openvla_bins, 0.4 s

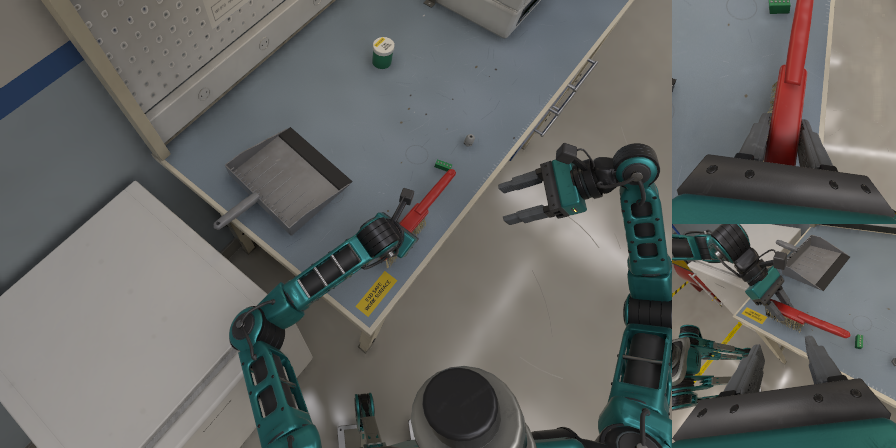R 337 -41 831, -74 26 62, 2 -92 40, 58. L 152 20 985, 36 -2 93, 75 60 -27, 40. Camera 973, -1 -40 -92

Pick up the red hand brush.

128 128 128 128 128 128 157 121 117 94 129 146 168 82
